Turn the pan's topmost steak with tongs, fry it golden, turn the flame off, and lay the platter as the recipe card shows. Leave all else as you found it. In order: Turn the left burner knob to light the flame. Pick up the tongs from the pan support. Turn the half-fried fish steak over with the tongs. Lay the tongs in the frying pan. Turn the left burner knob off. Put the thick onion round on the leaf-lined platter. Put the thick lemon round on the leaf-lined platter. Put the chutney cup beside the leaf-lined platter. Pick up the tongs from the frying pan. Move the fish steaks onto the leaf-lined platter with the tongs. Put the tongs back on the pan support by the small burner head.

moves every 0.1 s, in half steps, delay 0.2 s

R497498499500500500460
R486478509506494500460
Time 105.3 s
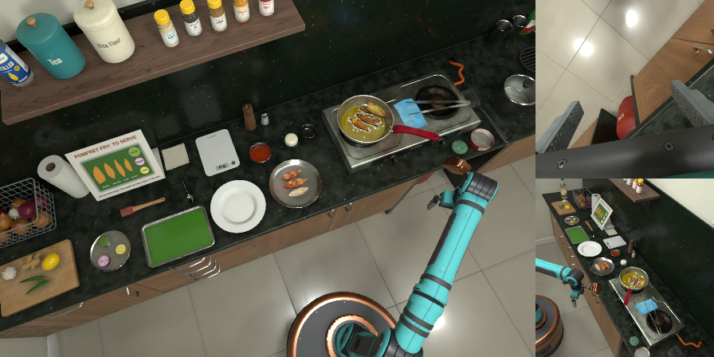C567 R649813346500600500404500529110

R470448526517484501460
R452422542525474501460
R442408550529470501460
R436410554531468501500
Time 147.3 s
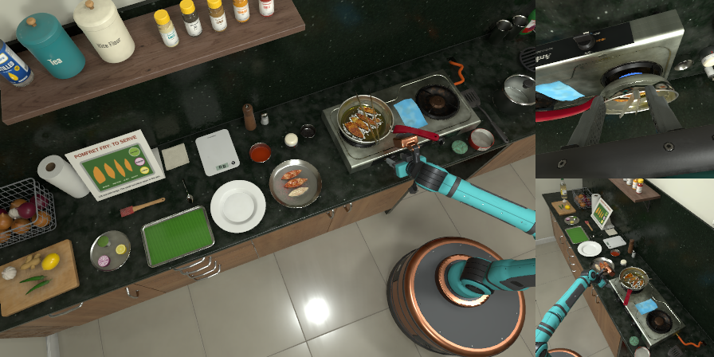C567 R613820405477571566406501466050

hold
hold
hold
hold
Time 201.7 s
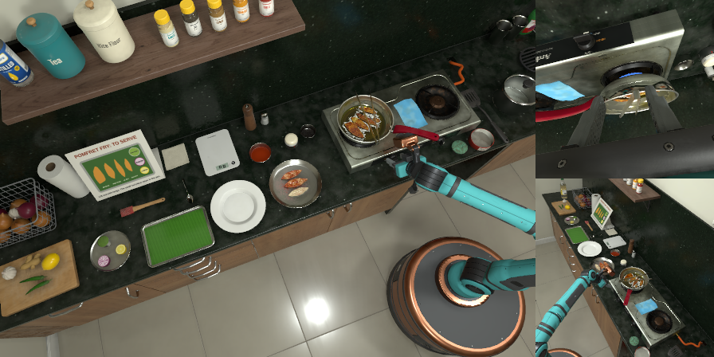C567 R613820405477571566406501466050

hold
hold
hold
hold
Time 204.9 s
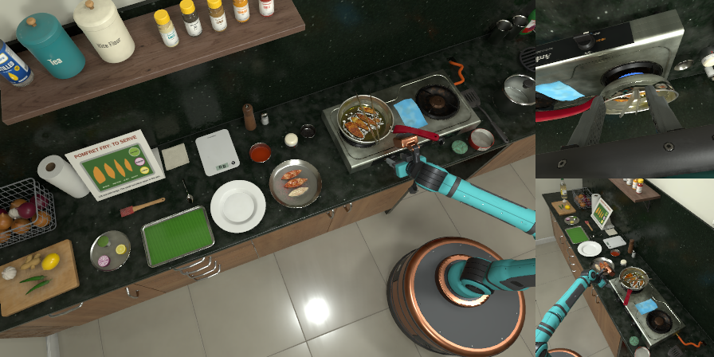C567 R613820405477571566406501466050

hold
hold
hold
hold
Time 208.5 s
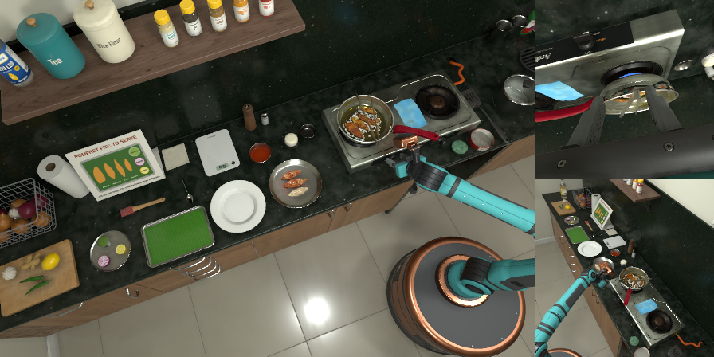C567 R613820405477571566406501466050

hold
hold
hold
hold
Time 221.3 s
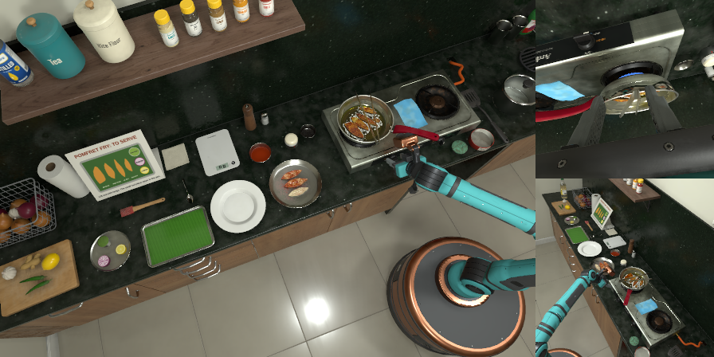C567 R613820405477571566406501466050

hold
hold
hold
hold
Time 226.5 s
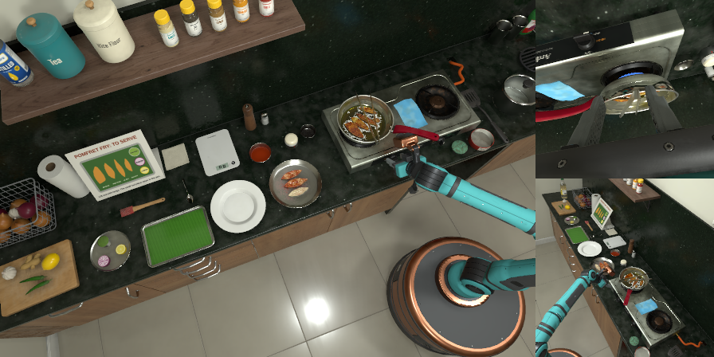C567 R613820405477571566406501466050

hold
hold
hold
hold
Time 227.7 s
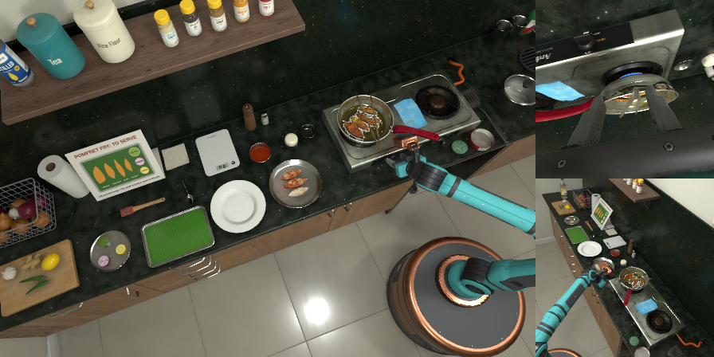C567 R613820405477571566406501466050

hold
hold
hold
hold
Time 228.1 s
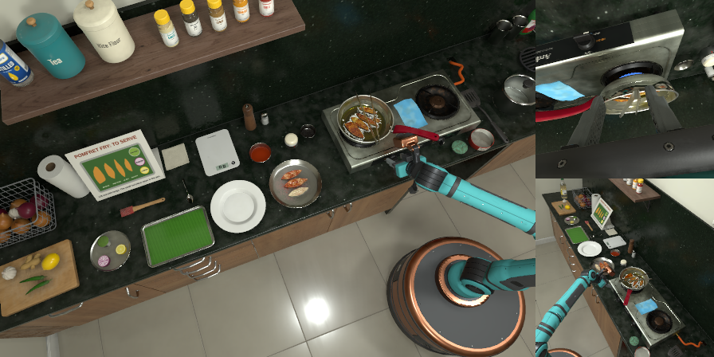C567 R613820405477571566406501466050

hold
hold
hold
hold
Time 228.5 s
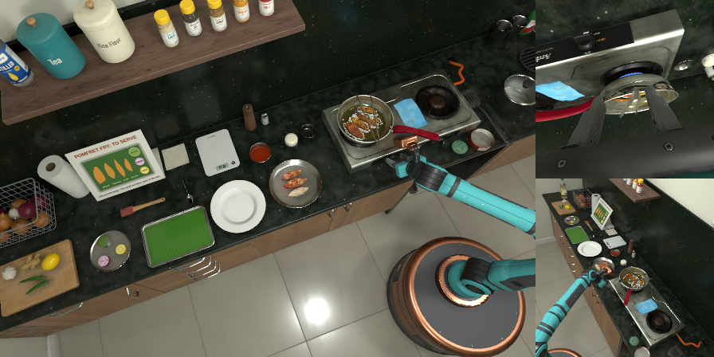C567 R613820405477571566406501466050

hold
hold
hold
hold
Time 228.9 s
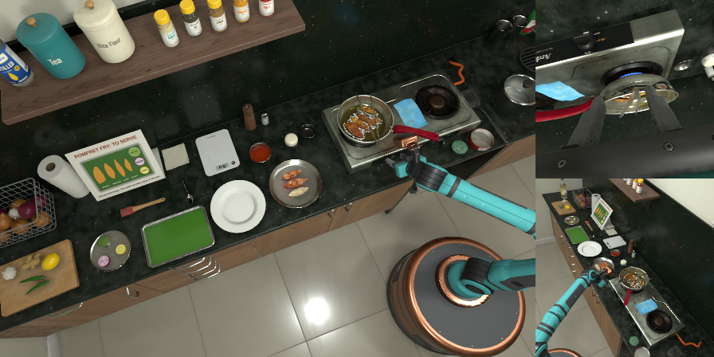C567 R613820405477571566406501466050

hold
hold
hold
hold
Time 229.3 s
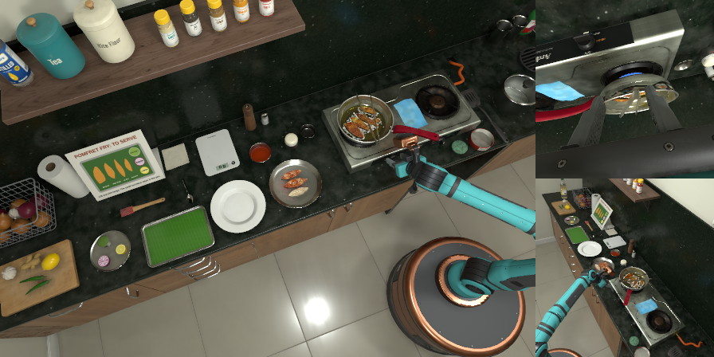C567 R613820405477571566406501466050

hold
hold
hold
hold
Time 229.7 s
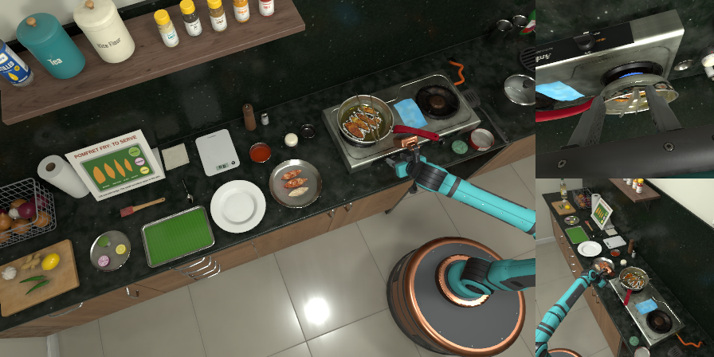C567 R613820405477571566406501466050

hold
hold
hold
hold
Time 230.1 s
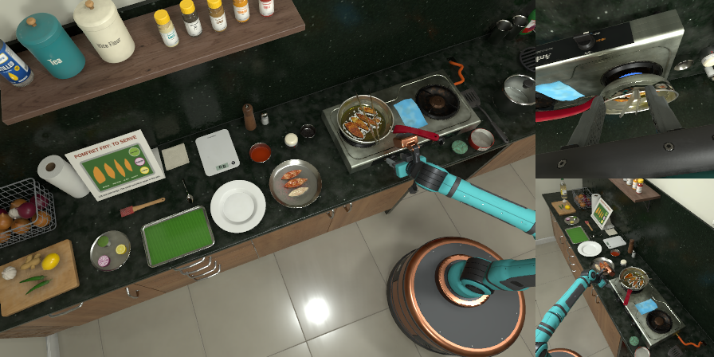C567 R613820405477571566406501466050

hold
hold
hold
hold
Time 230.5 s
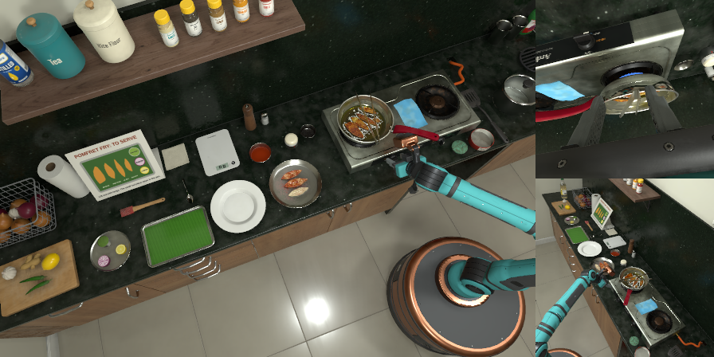C567 R613820405477571566406501466050

hold
hold
hold
hold
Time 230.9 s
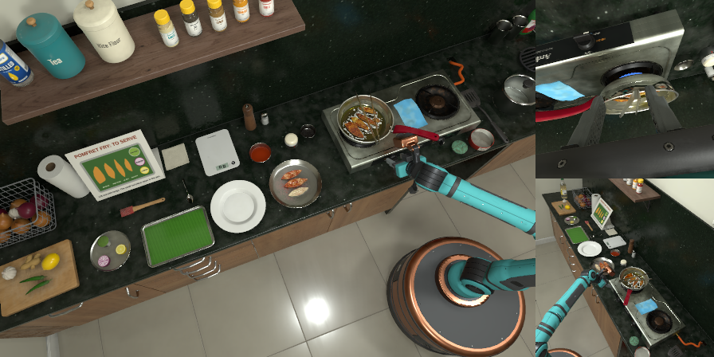C567 R613820405477571566406501466050

hold
hold
hold
hold
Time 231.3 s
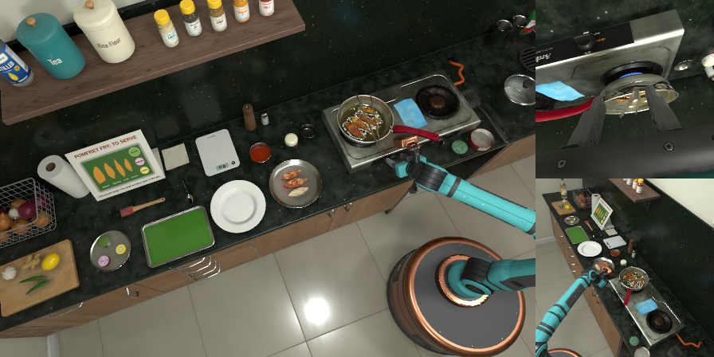C567 R613820405477571566406501466050

hold
hold
hold
hold
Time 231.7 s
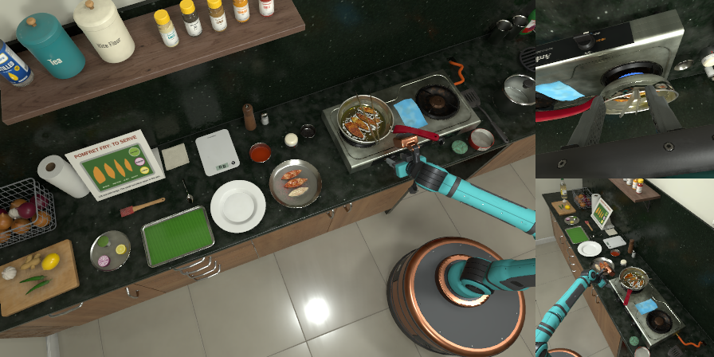C567 R613820405477571566406501466050

hold
hold
hold
hold
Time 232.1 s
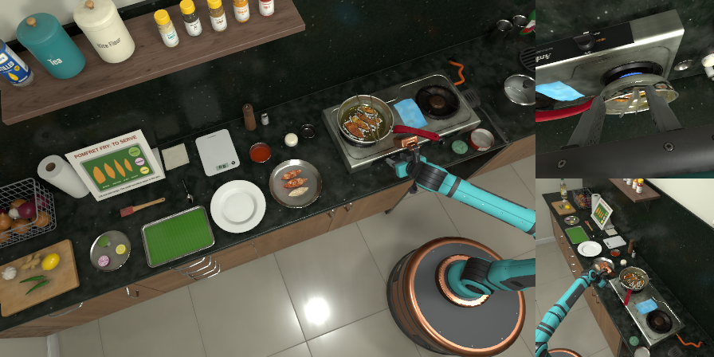C567 R613820405477571566406501466050

hold
hold
hold
hold
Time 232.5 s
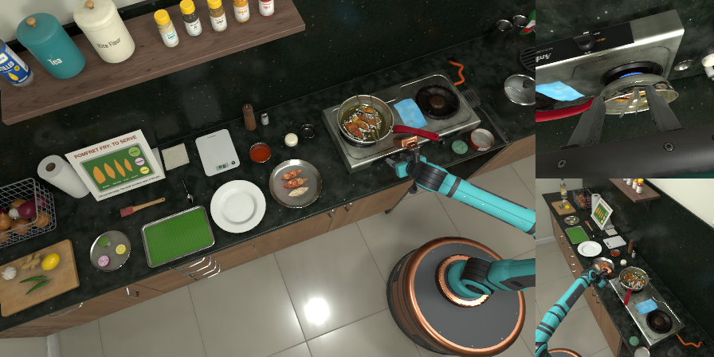C567 R613820405477571566406501466050

hold
hold
hold
hold
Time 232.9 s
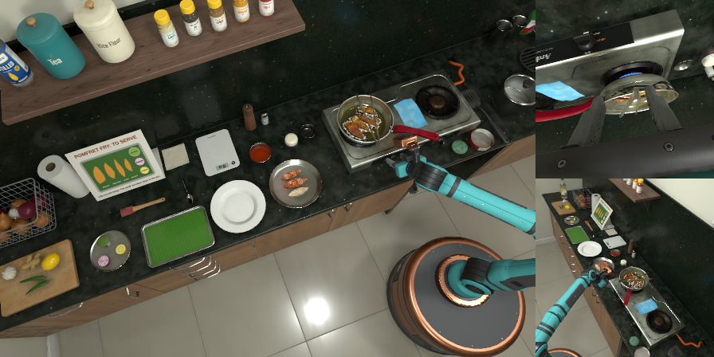C567 R613820405477571566406501466050

hold
hold
hold
hold
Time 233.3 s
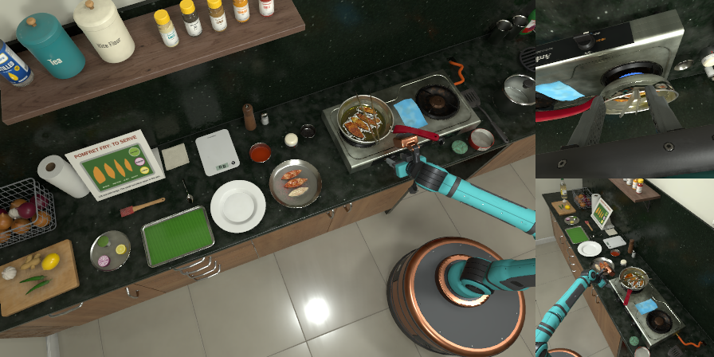C567 R613820405477571566406501466050

hold
hold
hold
hold
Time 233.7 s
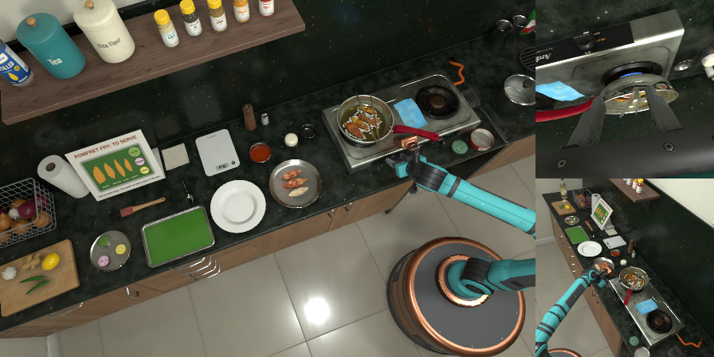C567 R613820405477571566406501466050

hold
hold
hold
hold
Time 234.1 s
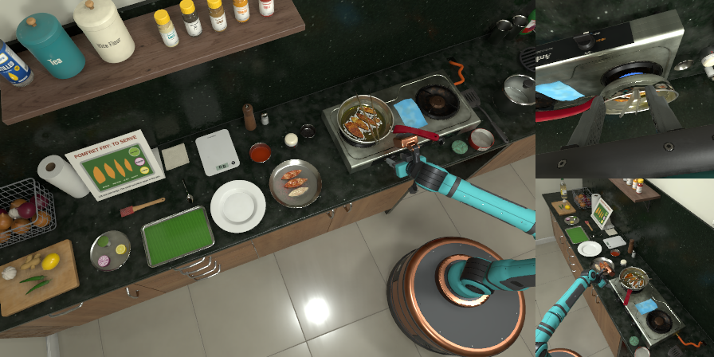C567 R613820405477571566406501466050

hold
hold
hold
hold
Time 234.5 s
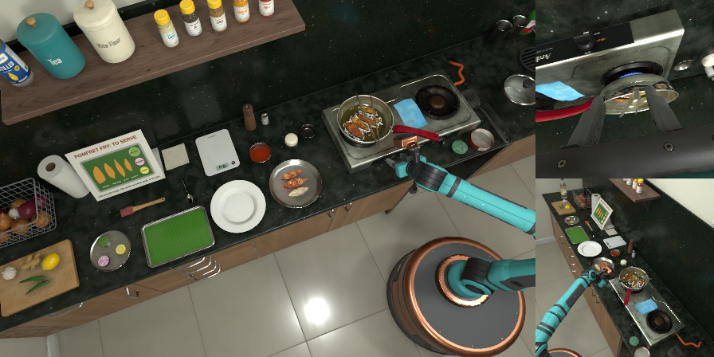C567 R613820405477571566406501466050

hold
hold
hold
hold
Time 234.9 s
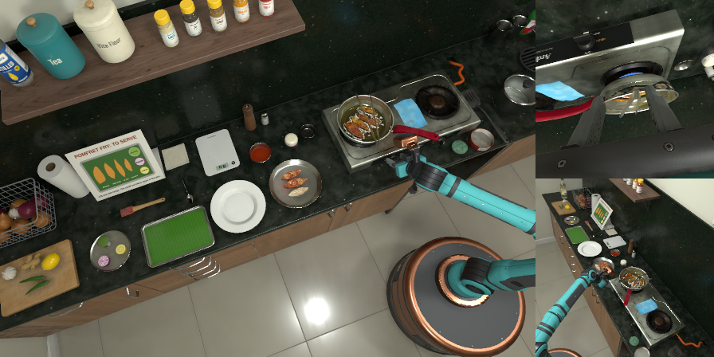C567 R613820405477571566406501466050

hold
hold
hold
hold
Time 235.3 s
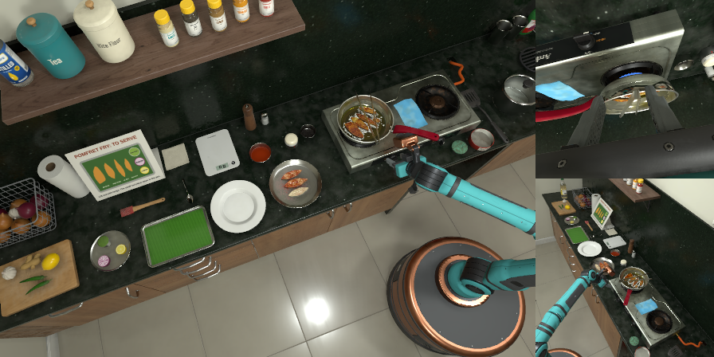C567 R613820405477571566406501466050

hold
hold
hold
hold
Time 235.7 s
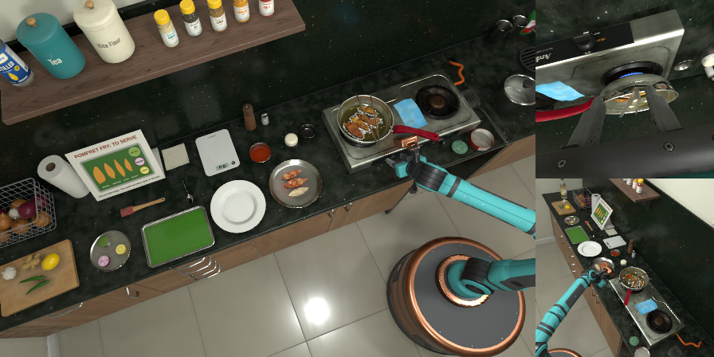C567 R613820405477571566406501466050

hold
hold
hold
hold
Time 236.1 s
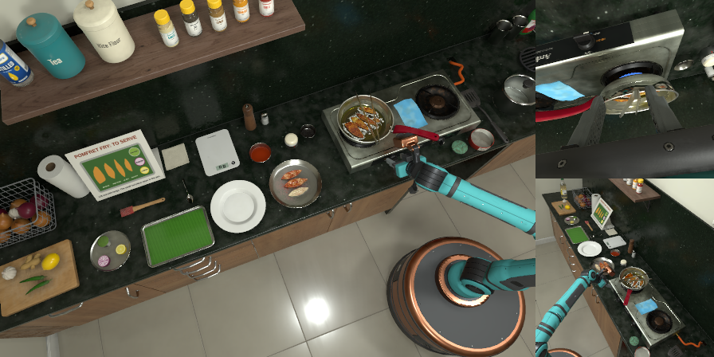C567 R613820405477571566406501466050

hold
hold
hold
hold
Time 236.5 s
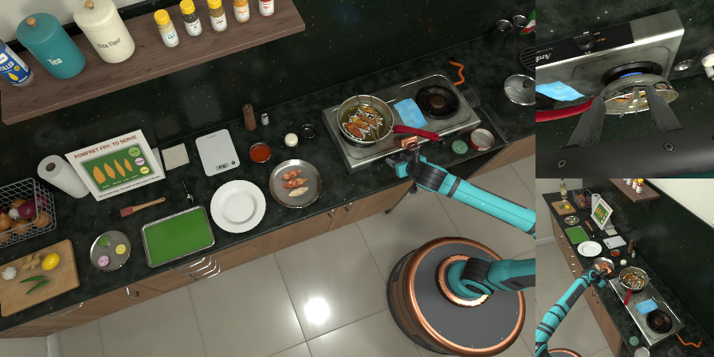C567 R613820405477571566406501466050

hold
hold
hold
hold
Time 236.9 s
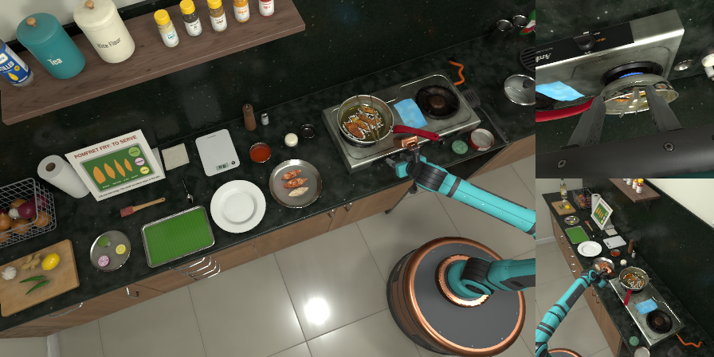C567 R613820405477571566406501466050

hold
hold
hold
hold
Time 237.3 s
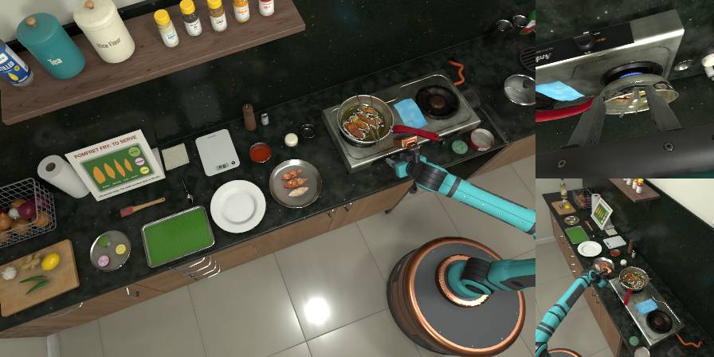C567 R613820405477571566406501466050

hold
hold
hold
hold
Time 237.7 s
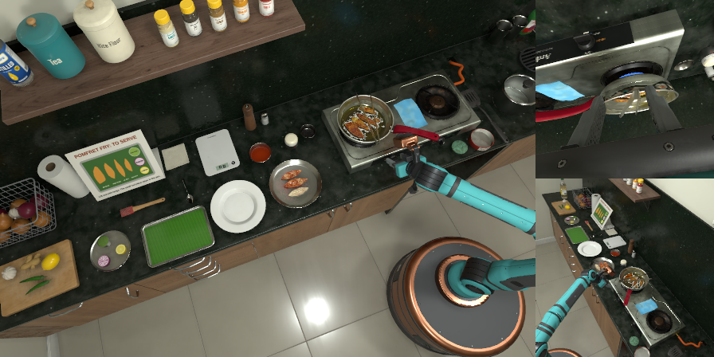C567 R613820405477571566406501466050

hold
hold
hold
hold
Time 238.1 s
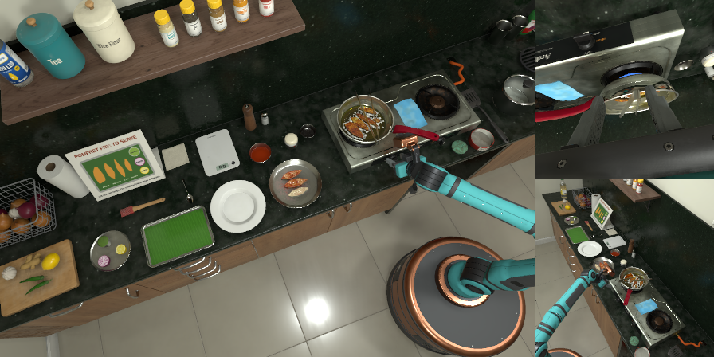C567 R613820405477571566406501466050

hold
hold
hold
hold
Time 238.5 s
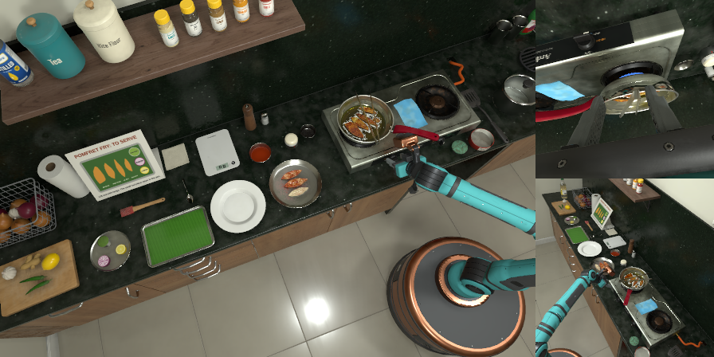C567 R613820405477571566406501466050

hold
hold
hold
hold
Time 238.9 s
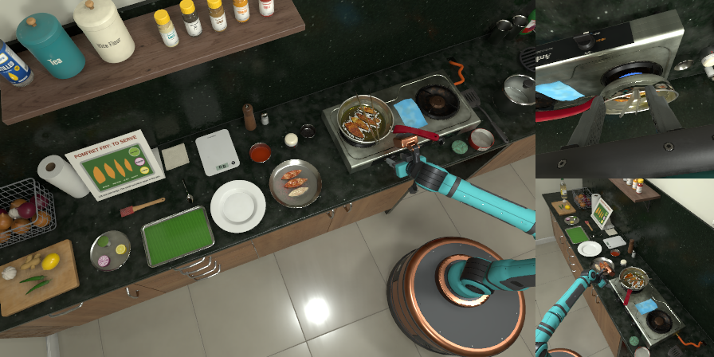C567 R613820405477571566406501466050

hold
hold
hold
hold
